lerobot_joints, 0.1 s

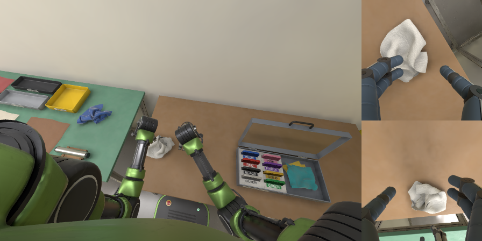R joints -42 3 105 -24 -76 -135, 449 62 1002, 0 9 -100, -100 4 0, 85, tips 0 -52 145, 12 50 146, -12 50 147. L joints 1 -8 112 -29 -76 -132, 452 279 967, -1 -1 -100, 66 75 -1, 59, tips 0 39 146, 12 -38 147, -12 -38 146. Torso joints 784. Base. Camera 101 14 1775, 52 10 -85, 19 -98 0
{"right_j1.pos": -41.9, "right_j2.pos": 3.3, "right_j3.pos": 105.0, "right_j4.pos": -24.3, "right_j5.pos": -75.8, "right_j6.pos": -135.1, "right_grip.pos": 67, "right_thumb_x.pos": 0.0, "right_thumb_y.pos": -51.8, "right_thumb_z.pos": 145.3, "right_index_x.pos": 11.5, "right_index_y.pos": 50.2, "right_index_z.pos": 146.5, "right_middle_x.pos": -11.5, "right_middle_y.pos": 49.8, "right_middle_z.pos": 146.9, "left_j1.pos": 1.0, "left_j2.pos": -8.3, "left_j3.pos": 111.6, "left_j4.pos": -29.0, "left_j5.pos": -76.2, "left_j6.pos": -132.3, "left_grip.pos": 47, "left_thumb_x.pos": 0.0, "left_thumb_y.pos": 38.7, "left_thumb_z.pos": 145.6, "left_index_x.pos": 11.5, "left_index_y.pos": -38.0, "left_index_z.pos": 146.9, "left_middle_x.pos": -11.5, "left_middle_y.pos": -37.8, "left_middle_z.pos": 146.5, "t1.pos": 783.7, "forward.pos": 0.0, "left.pos": 0.0, "turn_left.pos": 0.0}

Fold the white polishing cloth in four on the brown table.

{"right_j1.pos": -41.9, "right_j2.pos": 3.3, "right_j3.pos": 105.0, "right_j4.pos": -24.3, "right_j5.pos": -75.8, "right_j6.pos": -135.1, "right_grip.pos": 67, "right_thumb_x.pos": 0.0, "right_thumb_y.pos": -51.1, "right_thumb_z.pos": 145.8, "right_index_x.pos": 11.5, "right_index_y.pos": 50.0, "right_index_z.pos": 147.1, "right_middle_x.pos": -11.5, "right_middle_y.pos": 49.8, "right_middle_z.pos": 146.8, "left_j1.pos": 1.3, "left_j2.pos": -6.0, "left_j3.pos": 105.8, "left_j4.pos": -29.8, "left_j5.pos": -74.2, "left_j6.pos": -128.5, "left_grip.pos": 39, "left_thumb_x.pos": 0.0, "left_thumb_y.pos": 33.7, "left_thumb_z.pos": 145.6, "left_index_x.pos": 11.5, "left_index_y.pos": -30.0, "left_index_z.pos": 146.9, "left_middle_x.pos": -11.5, "left_middle_y.pos": -29.8, "left_middle_z.pos": 146.5, "t1.pos": 783.7, "forward.pos": 0.0, "left.pos": -0.2, "turn_left.pos": 0.0}
